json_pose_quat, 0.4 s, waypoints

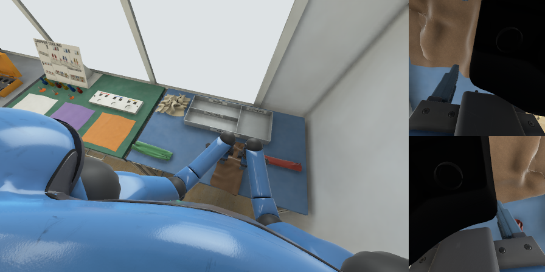R 469 -98 58, 5 0 -100, 100 0 5, 64. L 470 19 59, 5 -1 -100, -100 -1 -5, 64. Base. Camera 95 20 896, 49 15 -86, 29 -96 0
{"right": {"position": [0.469, -0.098, 0.058], "rotation": [0.018, 0.708, 0.706, 0.018], "gripper": 0.064}, "left": {"position": [0.470, 0.019, 0.059], "rotation": [0.016, -0.710, 0.704, -0.022], "gripper": 0.064}, "base": [0.000, 0.000, 0.000]}

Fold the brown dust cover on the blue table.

{"right": {"position": [0.464, -0.094, 0.041], "rotation": [0.017, 0.707, 0.707, 0.017], "gripper": 0.071}, "left": {"position": [0.466, 0.022, 0.043], "rotation": [0.014, -0.709, 0.705, -0.019], "gripper": 0.070}}
